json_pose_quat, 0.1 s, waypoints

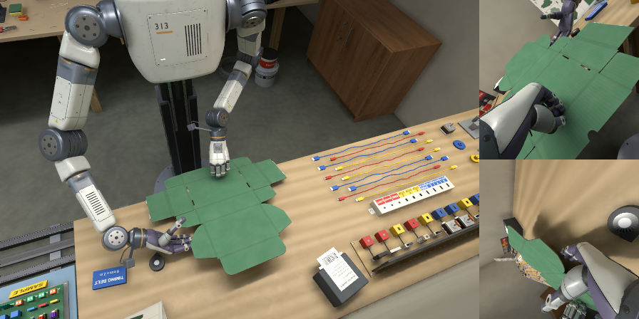R 513 -109 102, -12 97 19, 40 22 -89, 96, tips 15 -12 123, 21 106 124, 4 106 125, -13 107 122, -28 104 102. L 256 59 5, 14 -4 -99, -95 27 -14, 6, tips 15 -36 125, 21 -57 125, 4 -57 125, -12 -58 122, -28 -60 109. Base. Camera 874 -139 1002, -52 26 -81, 35 93 7
{"right": {"position": [0.513, -0.109, 0.102], "rotation": [0.761, -0.612, -0.178, -0.122], "gripper": 0.096, "thumb": [0.015, -0.012, 0.123], "index": [0.021, 0.106, 0.124], "middle": [0.004, 0.106, 0.125], "ring": [-0.013, 0.107, 0.122], "little": [-0.028, 0.104, 0.102]}, "left": {"position": [0.256, 0.059, 0.005], "rotation": [0.043, -0.602, 0.795, -0.056], "gripper": 0.006, "thumb": [0.015, -0.036, 0.125], "index": [0.021, -0.057, 0.125], "middle": [0.004, -0.057, 0.125], "ring": [-0.012, -0.058, 0.122], "little": [-0.028, -0.060, 0.109]}, "base": [0.000, 0.000, 0.000]}

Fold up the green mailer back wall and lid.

{"right": {"position": [0.511, -0.058, 0.101], "rotation": [0.758, -0.613, -0.184, -0.125], "middle": [0.004, 0.105, 0.125]}, "left": {"position": [0.253, 0.060, 0.010], "rotation": [0.053, -0.611, 0.787, -0.069], "middle": [0.004, -0.057, 0.126]}}
